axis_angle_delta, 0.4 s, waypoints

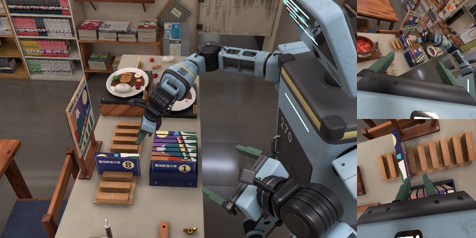R 572 -232 168, 42 -5 -91, -12 -99 0, 33. L 360 215 478, 45 -79 -42, -68 -61 41, 110. Base. Camera 506 628 977, -7 -76 -64, -100 8 2

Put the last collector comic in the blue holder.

right position: 9.3 3.4 -1.4; rotation: 0.03 -1.00 -0.02 0.3
left position: 0.0 0.0 0.0; rotation: -0.77 -0.30 -0.56 0.1
